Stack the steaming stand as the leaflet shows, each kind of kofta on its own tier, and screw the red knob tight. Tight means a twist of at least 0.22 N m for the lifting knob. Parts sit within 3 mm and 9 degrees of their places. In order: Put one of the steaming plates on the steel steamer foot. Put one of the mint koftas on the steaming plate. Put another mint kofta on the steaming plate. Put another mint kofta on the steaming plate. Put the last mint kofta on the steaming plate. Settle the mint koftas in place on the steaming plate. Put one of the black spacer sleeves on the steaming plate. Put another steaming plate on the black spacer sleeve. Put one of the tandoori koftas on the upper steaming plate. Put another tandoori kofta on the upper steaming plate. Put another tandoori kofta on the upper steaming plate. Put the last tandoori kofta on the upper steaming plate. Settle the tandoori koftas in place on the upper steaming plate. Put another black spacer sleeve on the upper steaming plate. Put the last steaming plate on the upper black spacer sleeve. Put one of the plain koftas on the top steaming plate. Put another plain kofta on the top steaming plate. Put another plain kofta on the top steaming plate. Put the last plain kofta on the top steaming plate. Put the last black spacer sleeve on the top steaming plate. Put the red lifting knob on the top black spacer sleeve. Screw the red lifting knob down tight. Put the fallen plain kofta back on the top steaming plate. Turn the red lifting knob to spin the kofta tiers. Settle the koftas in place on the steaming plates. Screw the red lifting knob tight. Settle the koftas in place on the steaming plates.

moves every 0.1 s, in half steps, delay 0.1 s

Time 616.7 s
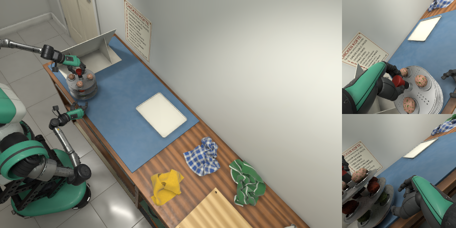C559 R394824454500533594600500500029t515516624i515578626m506543574r490540566l479539559e413829339 L392786484504600508406506466017t516465623i524433625m505433625r490457556l478458551e282744484

hold
hold
hold
R497494503504502502500
R497490508507506502500
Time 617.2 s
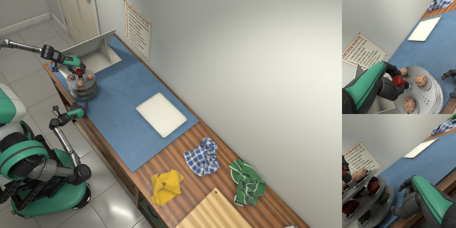C559 R394824454500533594600500500029t515516624i515578626m506543574r490540566l479539559e413829339 L392786484504600508406506466017t516465623i524433625m505433625r490457556l478458551e282744484

R497488517508506500500
R497488520510506499500
R498492524507504499500
R498494527504504499500
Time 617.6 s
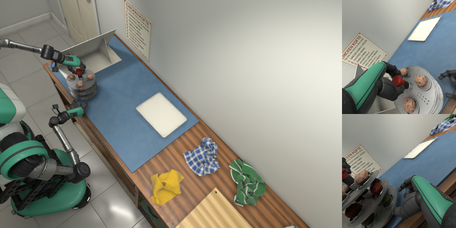C559 R394822457504528596600500496029t515516624i515578626m506543574r490540566l479539559e411831343 L392786484504600508406506466017t516465623i524433625m505433625r490457556l478458551e282744484

R499494528
R499496528
R499498528e498494527
R499498528
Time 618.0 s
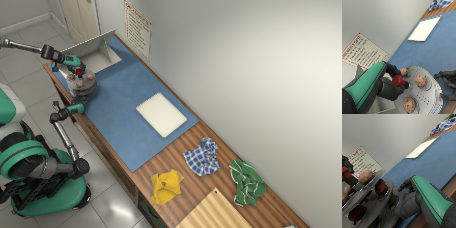C559 R395821464505526596600500494029t515516624i515578626m506543574r490540566l479539559e408831349 L392786484504600508406506466017t516465623i524433625m505433625r490457556l478458551e282744484

R499496525
R498498521
R498498513
hold
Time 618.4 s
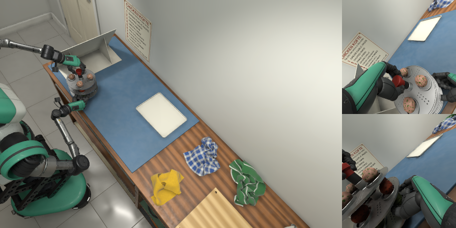C559 R395822470505526596600500494029t515516624i515578626m506543574r490540566l479539559e408830354 L392786484504600508406506466017t516465623i524433625m505433625r490457556l478458551e282744484

R499496496
hold
hold
hold
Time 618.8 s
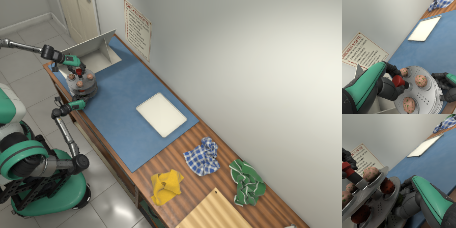C559 R395822470505526596600500494029t515516624i515578626m506543574r490540566l479539559e407830354 L392786484504600508406506466017t516465623i524433625m505433625r490457556l478458551e282744484

hold
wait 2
R496494496
R496494493
hold
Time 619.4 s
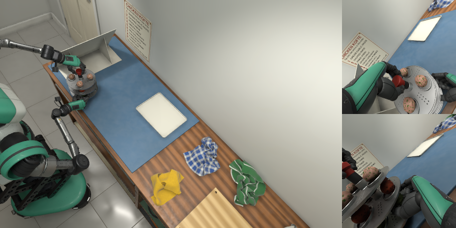C559 R395822470505526596600500494029t515516624i515578626m506543574r490540566l479539559e407830354 L392786484504600508406506466017t516465623i524433625m505433625r490457556l478458551e282744484

hold
R497496497
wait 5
Rt500504500i500495500
Rt500505500i500494500
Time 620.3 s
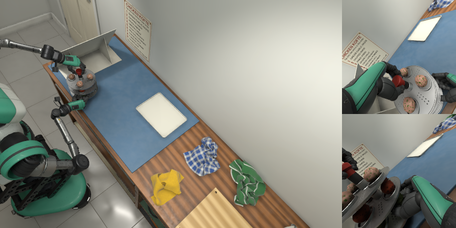C559 R395821470505526596600500494029t515516624i515578626m506543574r490540566l479539559e407830354 L392786484504600508406506466017t516465623i524433625m505433625r490457556l478458551e282744484

Ri500494500
Rt500504500i500493500
Rt500504500i500493500
Rt500504500i500493500
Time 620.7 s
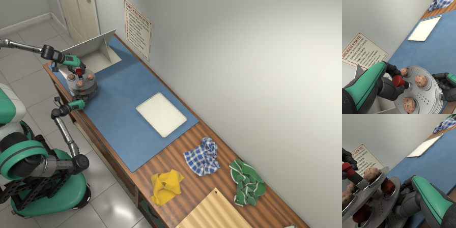C559 R395821470505526596600500494021t515521624i515571626m506543574r490540566l479539559e407830354 L392786484504600508406506466017t516465623i524433625m505433625r490457556l478458551e282744484

Rt500502500i500496499
Rt500504499i500495498m500500498r500500498l500500499
Rm500500497l500500498
Ri500496499r500500497
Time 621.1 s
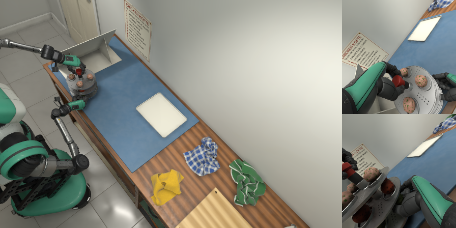C559 R395821470505526596600500494020t515521625i515568626m506543574r490540565l479539559e407830354 L392786484504600508406506466017t516465623i524433625m505433625r490457556l478458551e282744484

Rm500500498r500501498l500501498
hold
hold
hold
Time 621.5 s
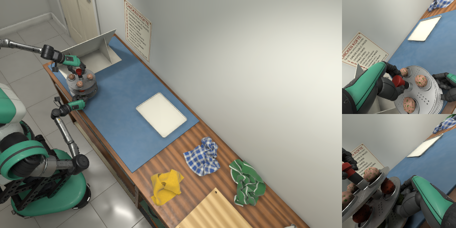C559 R395821470505526596600500494019t515522624i515569625m506544570r490541562l479540557e407830354 L392786484504600508406506466017t516465623i524433625m505433625r490457556l478458551e282744484

R497496494
R497494494
hold
R497494494
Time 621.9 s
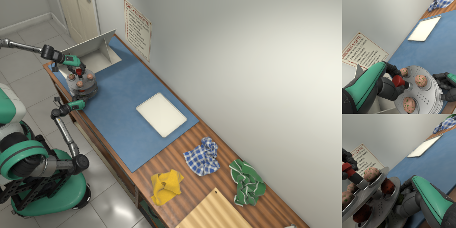C559 R395821470505526596600500494019t515522624i515569625m506544570r490541562l479540557e407830354 L392786484504600508406506466017t516465623i524433625m505433625r490457556l478458551e282744484

R496494493
R497496491
R496498493
R496498493
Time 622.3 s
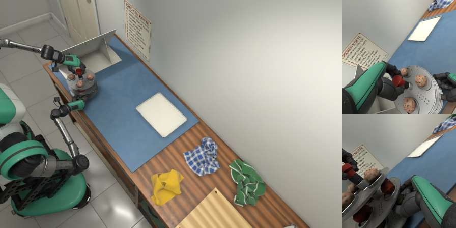C559 R395821469505526596600500494019t515522624i515569625m506544570r490541562l479540557e407830354 L392786484504600508406506466017t516465623i524433625m505433625r490457556l478458551e282744484

hold
R499500496
hold
hold
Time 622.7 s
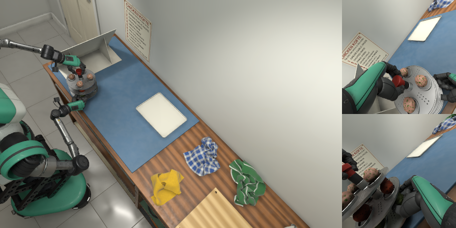C559 R394821469505526596600500494019t515522624i515569625m506544570r490541562l479540557e407831353 L392786484504600508406506466017t516465623i524433625m505433625r490457556l478458551e282744484

hold
R496498496
Rt500502500i500497500m500500499r500500499l500500499
Rt500501500i500499500l500500499
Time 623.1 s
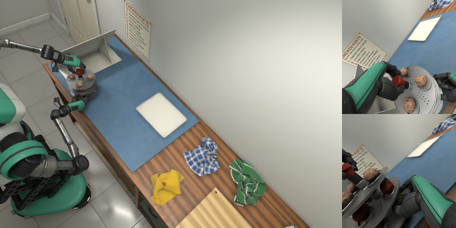C559 R394821469505526596600500494019t515522624i515569625m506544570r490541562l479540557e407831353 L392786484504600508406506466017t516465623i524433625m505433625r490457556l478458551e282744484

Rt500499500i500501500m500500501r500500501l500500501
Rt500499500m500500501r500500501l500500501
Rt500498500i500502500
Rt500497500i500503500
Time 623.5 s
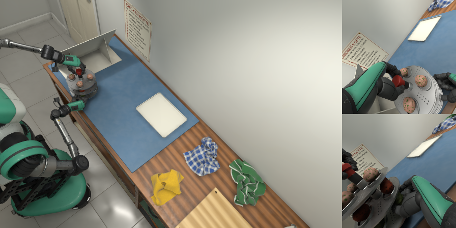C559 R394821469505526596600500494021t515520625i515570626m506543571r490541563l478540557e407831353 L392786484504600508406506466017t516465623i524433625m505433625r490457556l478458551e282744484

Rt500494500i500507500
Rt500497500m500500502r500500502l500500501
hold
Rm500500503l501499502
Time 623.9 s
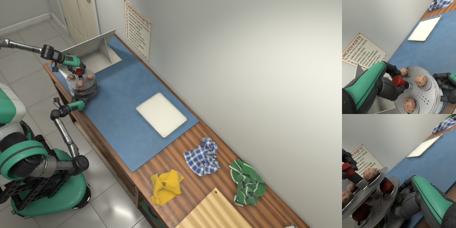C559 R394821468505526596600500494029t515516625i515577626m506543572r491541564l478540557e407831353 L392786484504600508406506466017t516465623i524433625m505433625r490457556l478458551e282744484

Rr500500502l500500501
Rl500500501
Rl500500501
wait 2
Rt500505500i500494500
hold
Rt500505500i500494500
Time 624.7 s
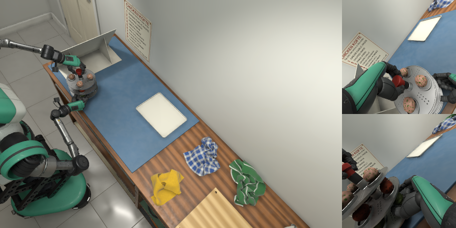C559 R394821468505526596600500494028t515517625i515576626m506543574r491541566l478539559e407831353 L392786484504600508406506466017t516465623i524433625m505433625r490457556l478458551e282744484

Rt500505500i500493500
Rt500505500i500494500
Rt500501500
Rt500504499i500495499m500500499r500500499l500500499
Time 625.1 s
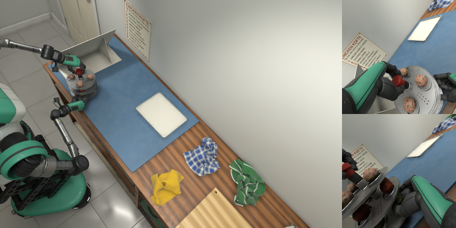C559 R394821468505526596600500494020t515522625i515570626m506543574r491541566l478539559e407831353 L392786484504600508406506466017t516465623i524433625m505433625r490457556l478458551e282744484

Rm500500498r500500497l500500498
R499494496t501507499i501494499m500500497
Rm500500497r499500497l501500498
R499494499
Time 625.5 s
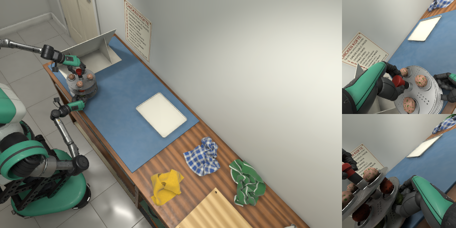C559 R394821468505526596600500494019t515522625i515569626m506543572r491541564l478539558e407831353 L392786484504600508406506466017t516465623i524433625m505433625r490457556l478458551e282744484

hold
R499496499
hold
R500498497
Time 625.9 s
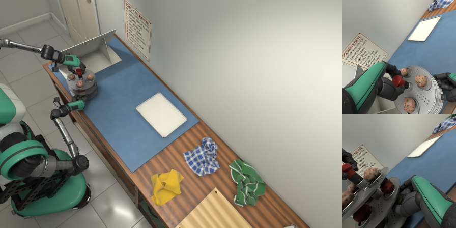C559 R394821469505526596600500494019t515523625i515569626m506543570r490540562l479539557e407831353 L392786484504600508406506466017t516465623i524433625m505433625r490457556l478458551e282744484

R499500496
hold
hold
hold
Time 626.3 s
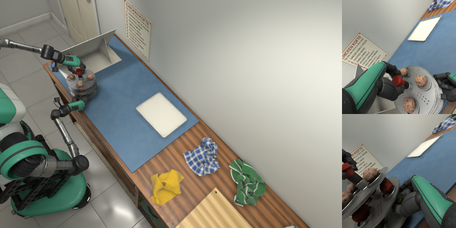C559 R395821469505526596600500494019t515523625i515569626m506543570r490540562l479539557e407831353 L392786484504600508406506466017t516465623i524433625m505433625r490457556l478458551e282744484

hold
Rt500503499i500497499
Rt499500500i500499500
Rt500499500i500501500
Rt500498500i500502500
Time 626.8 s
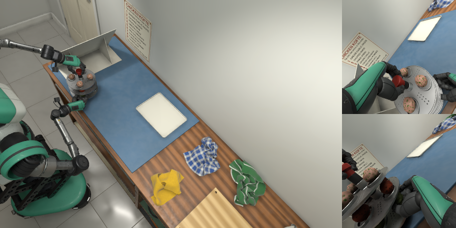C559 R395821469505526596600500494019t515522624i515569626m506543570r490540562l479539557e407831353 L392786484504600508406506466017t516465623i524433625m505433625r490457556l478458551e282744484

Rt500498500i500502500
Rt500497500i500503500
Rt500493500i500508500m500500502r500500501l500500501
Rt501496500i500507499r500500502l500500502
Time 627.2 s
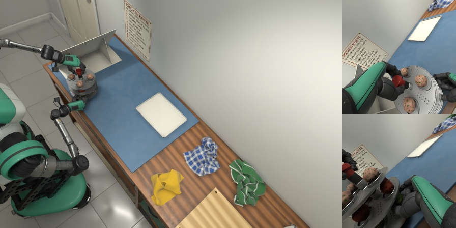C559 R395821469505526596600500494023t515520625i515572626m506543570r490540562l479539557e407831353 L392786484504600508406506466017t516465623i524433625m505433625r490457556l478458551e282744484

Ri500504499m500500503
Rm500500503r500500502
Ri500499500r500500502l500500501
hold
